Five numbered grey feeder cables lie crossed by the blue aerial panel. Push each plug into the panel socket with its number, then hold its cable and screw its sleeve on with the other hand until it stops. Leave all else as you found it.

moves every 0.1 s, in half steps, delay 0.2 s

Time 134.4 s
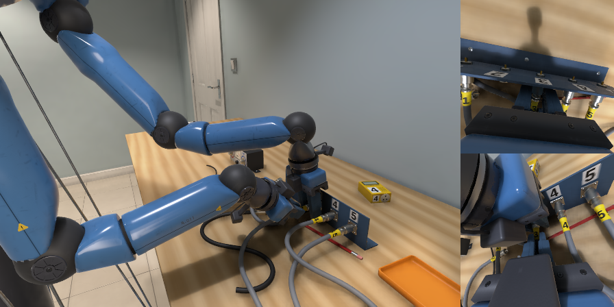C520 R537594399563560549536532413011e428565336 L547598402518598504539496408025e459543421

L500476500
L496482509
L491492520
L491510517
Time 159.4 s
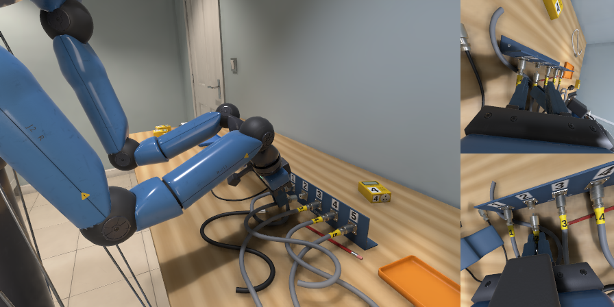C520 R528593410529590533538520410010e446560349 L529581424558565451527428436036e419564441

L500500500
R501500502501500502500
R505498504
R507498503499500503500
R507500503
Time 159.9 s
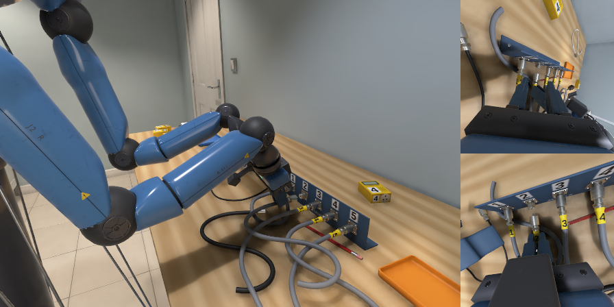C520 R528593410528590533538521410010e446560349 L529581424558565451527428435036e419564441

R508498502
R508498502
R507498503
R508500505
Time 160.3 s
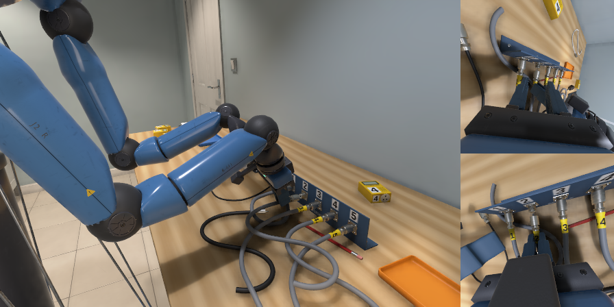C520 R530593411527591533538521410010e448559351 L529581424558565451527428435036e419564441

R509500504
R512498504
R515498505
R516498507
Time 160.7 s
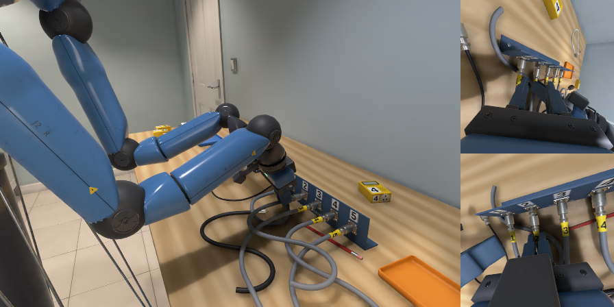C520 R531593412526591532538521410010e450558351 L529581423558565451526428435036e419564441

R519498508
R521498508
R521498508
hold
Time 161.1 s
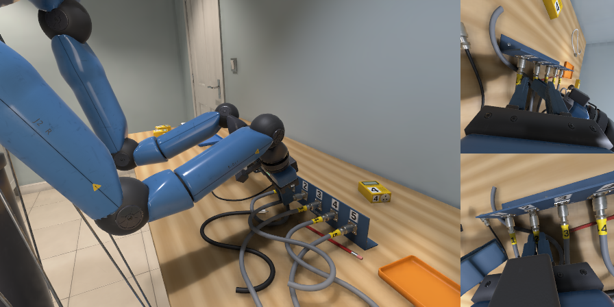C520 R533593412526591532538521410010e452557352 L529580423558565451526428435036e419564441

hold
hold
R507498503502500496512
R500498500 L505504501498500501489
L515512493499504505500
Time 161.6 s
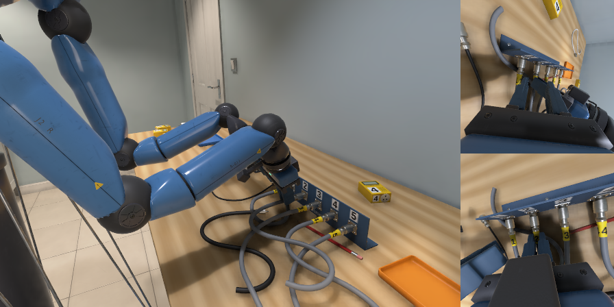C520 R533593412525591532538521410010e452556353 L529580423558565451526428435036e419564441

R500498500 L526522485500508512500
L536532478502512515500
R499502498502502496500 L539538476500514516500
R498502501511506487500 L532536476497510511500
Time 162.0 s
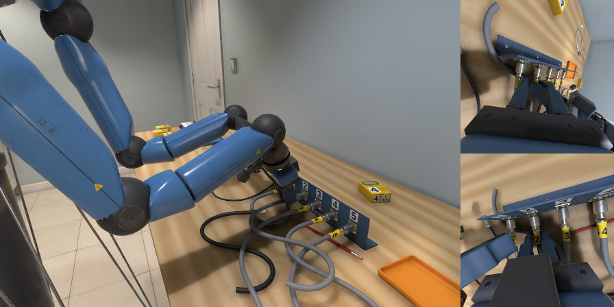C520 R533593413526591533539521410022e452557352 L533584421552569449528430435033e424563441

R497504502520510474500 L523528479498504504500
R495504499527512463500 L515522482496500500500
R492500498531514458500 L511520484495500499500
R492498498528512462500 L505512490
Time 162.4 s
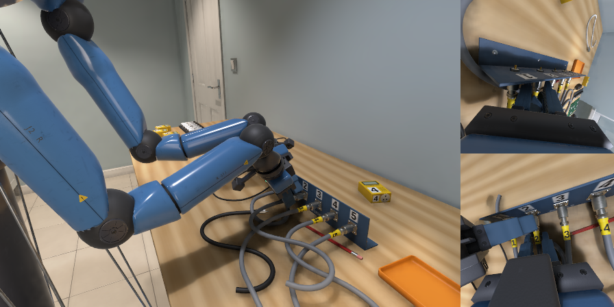C520 R533594413540582540537525410022e445560349 L540592416543571444529431434025e435559441

R495500499524510469487
R500500500513506483500
R500500500
R500500500502500499500
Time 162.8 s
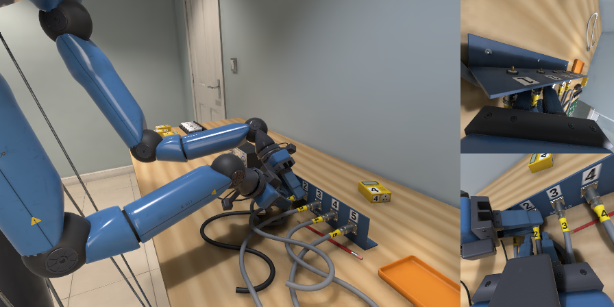C520 R531594412562561549537533413022e430565339 L541594414544569443528429435025e436559441

hold
L500498500
hold
R501500502
hold
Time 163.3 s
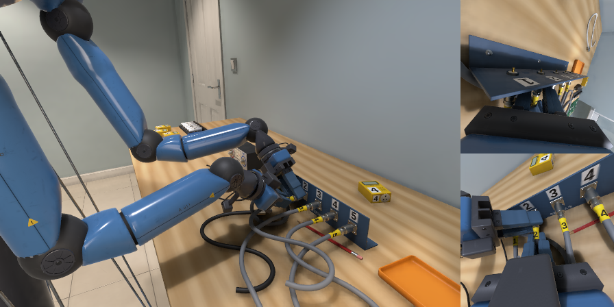C520 R532594412563559550537533413010e428565338 L541594415544569443528429435025e436559441

hold
L499498498
L496498498502500499488
hold
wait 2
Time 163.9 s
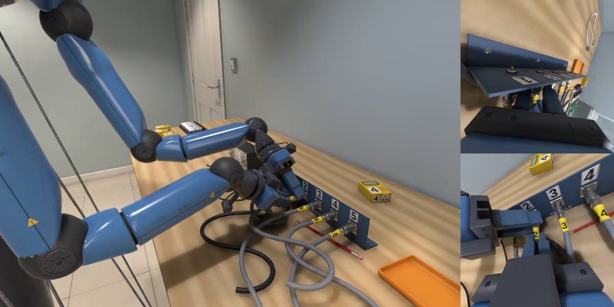C520 R532594412563560549537533413011e428565339 L541594414544570443528429435025e436559441

hold
hold
L502500499503500501500
L504502502525502511500
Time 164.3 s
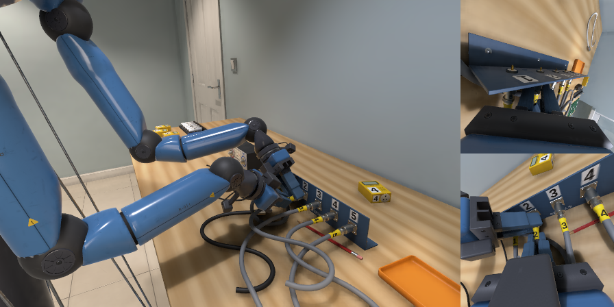C520 R532594412563560549537533413011e428565339 L541594414544570444528430435018e435559441

L508502505548502522500
R503500501 L509504507566500528500
L509504507576500529500
L507502508570500528500
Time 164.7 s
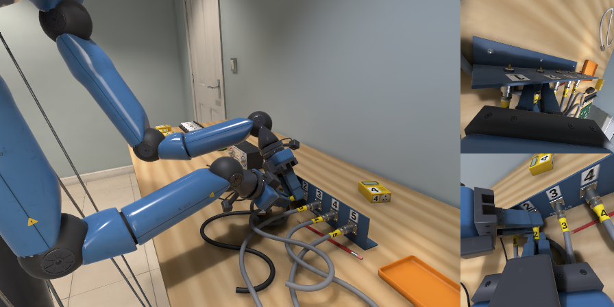C520 R532594412564559549537533413011e429565339 L541594414536583458533446422018e441557438

L507500508557500521510
L508498505535500512506
hold
hold
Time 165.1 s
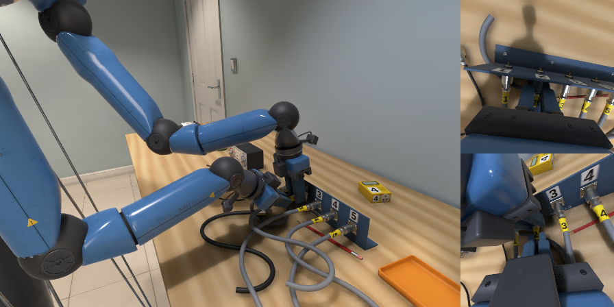C520 R532594412563559550537533413011e429565339 L541595415516598507539500408018e454548427

hold
L498500501
hold
L496496505
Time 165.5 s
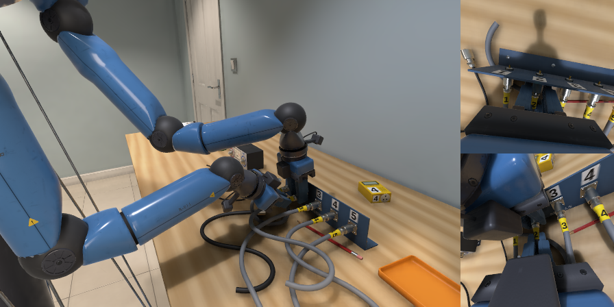C520 R532594412563560549537533413011e429565339 L542594416515598512539505408024e455547426

L492494510
L493512509
L496530505
L501526495
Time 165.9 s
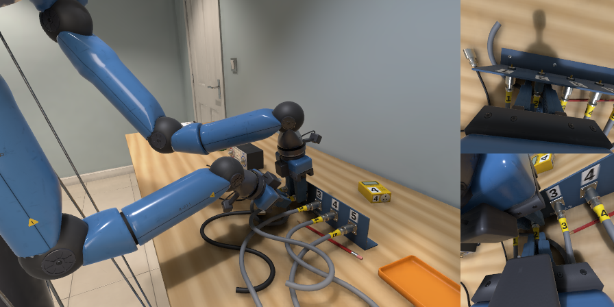C520 R532594412563560550537533413011e429565339 L541594417516598511539505408025e454548426

L506508482
L507484484
L501468495
L497474507
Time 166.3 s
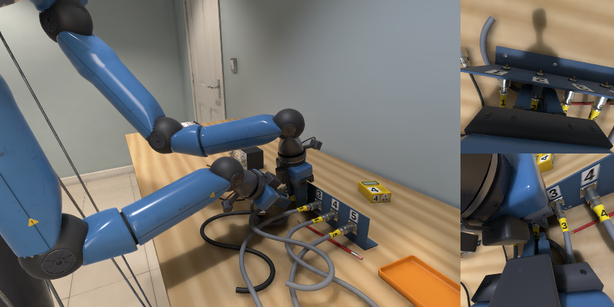C520 R532594412563560549537533413011e429565339 L541598415515598512539505408024e455547426

L492492519
L493516516
L497530507
L501526495
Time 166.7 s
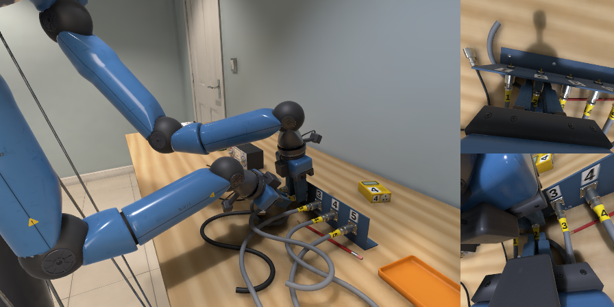C520 R532594412563560549537533413011e429565339 L541593416515598512539505408025e454548426

L507510484
L507484484
L503468493
L499474505
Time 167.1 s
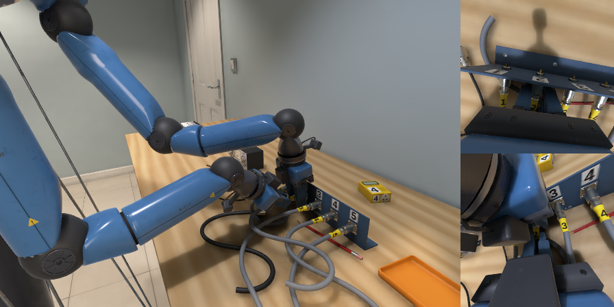C520 R532594412563560549537533413011e429565339 L541598415515598512539505408024e455547426

L494490518
L494516518
L497532507
L501526495
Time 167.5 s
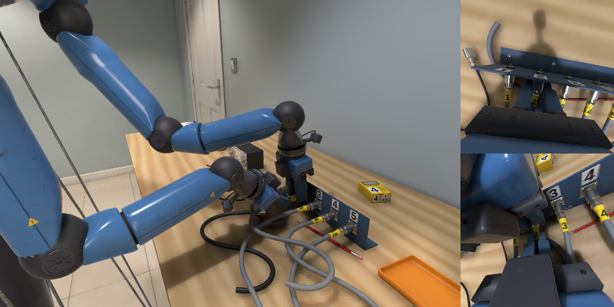C520 R532594412563560549537533413011e429565339 L541593416515598512539505408024e454548426

L507508484
L507484484
L503468493
R501500502 L497474507
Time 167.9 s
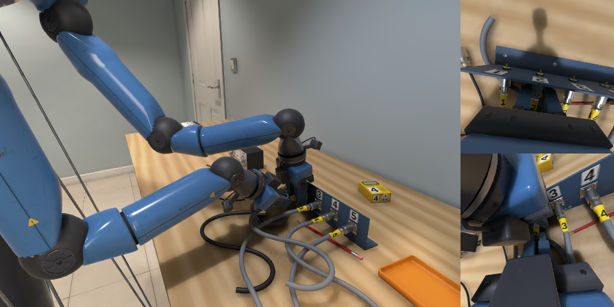C520 R532594412563560549537533413011e429565339 L541598415515598512539505408024e455547426

L492490519
L493516516
L499532505
L501526495
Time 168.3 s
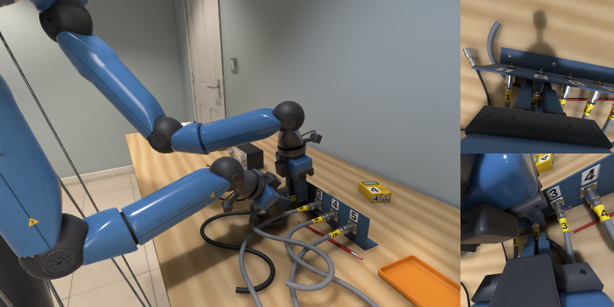C520 R532594412563560549537533413011e429565339 L541593416515598512539505408025e454548426

L507508484
L507484484
L503468493
L497474507
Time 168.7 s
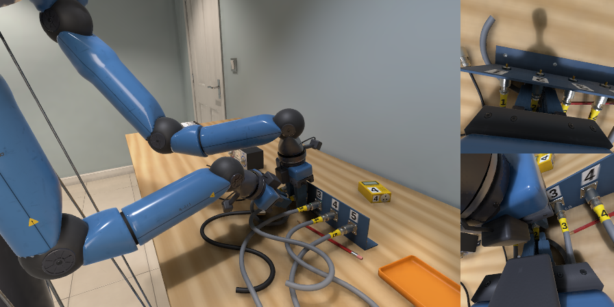C520 R532594412563560549537533413011e429565339 L541598415515598512539505408024e455547426

L492490519
L493516516
L499530505
L502526496
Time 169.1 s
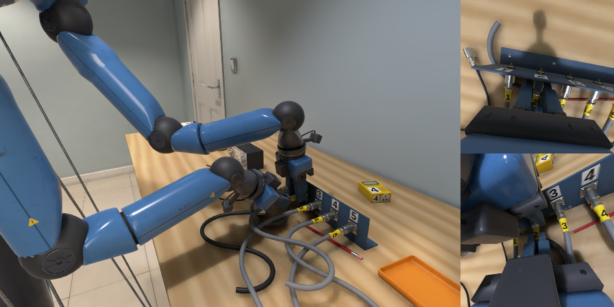C520 R532594412563560549537533413011e429565339 L541593416515598512539505408025e454548426

L507508484
L507484484
L503468493
L497474507
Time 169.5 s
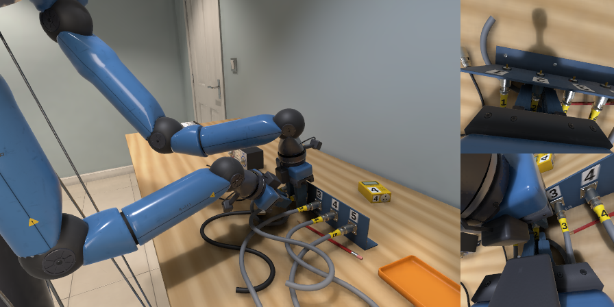C520 R532594412563560549537533413011e429565339 L541598415515598512539505408024e455547426

L491492517
L493516516
L497530507
L504526495
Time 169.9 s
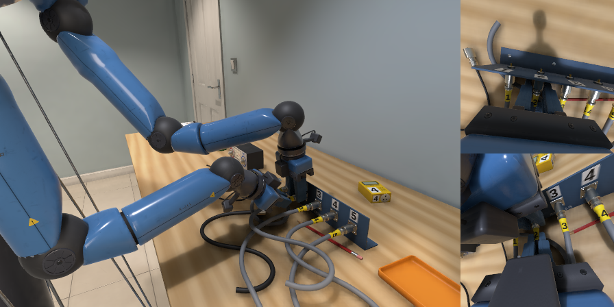C520 R532594412563560549537533413011e429565339 L541593416515598512539505408025e454548426

L507510484
L507484484
L502468492
L503472493
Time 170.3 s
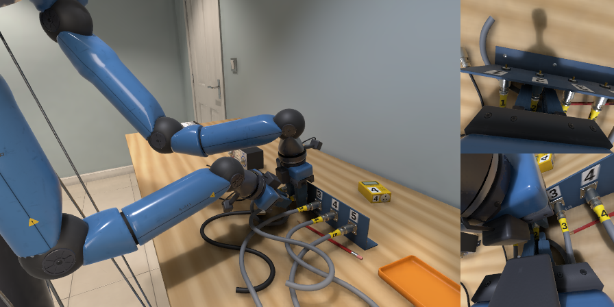C520 R532594412563560549537533413011e429565339 L541598415515598512539505408024e455547426

hold
hold
hold
L498498501
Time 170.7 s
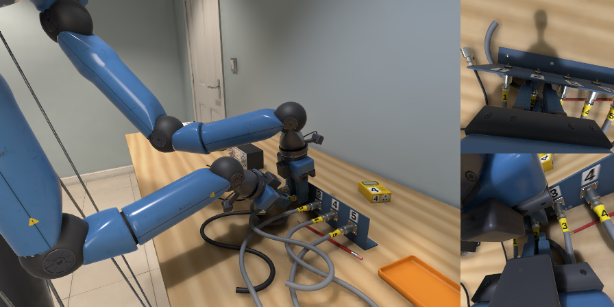C520 R532594412563560549537533413011e429565339 L541594415515598512539506408025e456547425

L497496507
hold
L499500503
hold
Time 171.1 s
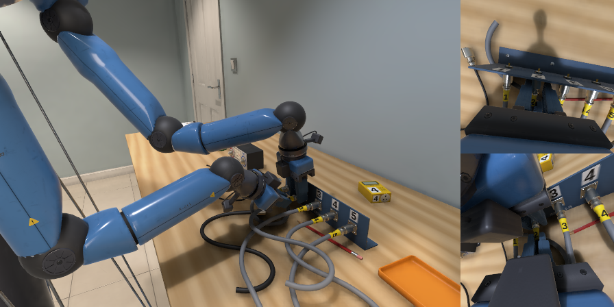C520 R532594412563560549537533413011e429565339 L541593415515598512539505408024e455547426

hold
hold
hold
L497498507
L494500513501498502500
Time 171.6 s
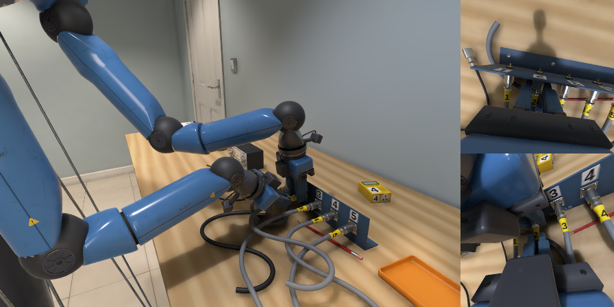C520 R532594412563560549537533413011e429565339 L541593416515598512539505408024e455547426

L495518510
L497532507
L501526495
L505508485
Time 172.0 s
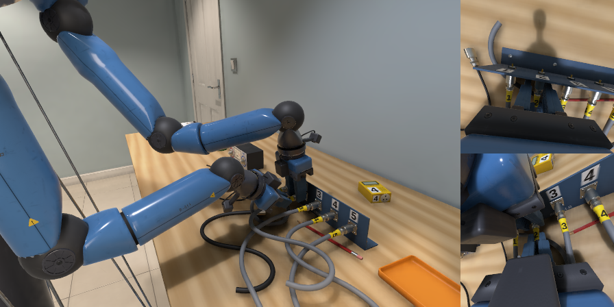C520 R532594412563560550537533413011e429565339 L541594416515598512539505408025e454548426

L507484484
L503468493
L497474507
L492492519
